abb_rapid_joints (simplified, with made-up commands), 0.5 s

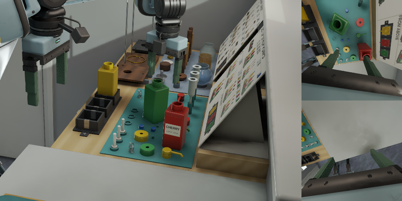R joints 139 53 -86 109 -70 106 -121, 443 -263 308, 0 -1 -100, 0 -100 1, 110. L joints 132 29 -101 81 103 -89 122, 577 175 200, -1 1 -100, 95 -31 -1, 75. Torso joints 406. Base. Camera 887 -1062 717, -24 87 -43, 95 30 6
T_ROB_R: MoveAbsJ [139.0,52.9,-85.7,108.8,-69.6,106.4,-120.6], v10, fine, tool0;
T_ROB_R: g_MoveTo 110.0;
T_ROB_L: MoveAbsJ [131.7,29.5,-100.8,80.9,103.4,-89.4,121.8], v10, fine, tool0;
T_ROB_L: g_MoveTo 75.2;
Set_torso [405.8];
Set_base [0.0,0.0,0.0];

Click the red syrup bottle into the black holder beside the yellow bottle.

T_ROB_R: MoveAbsJ [139.1,52.9,-85.7,108.8,-69.5,106.4,-120.6], v10, fine, tool0;
T_ROB_L: MoveAbsJ [127.7,16.1,-100.5,58.4,102.9,-89.2,130.1], v200, fine, tool0;
Set_base [-0.1,0.1,0.0];
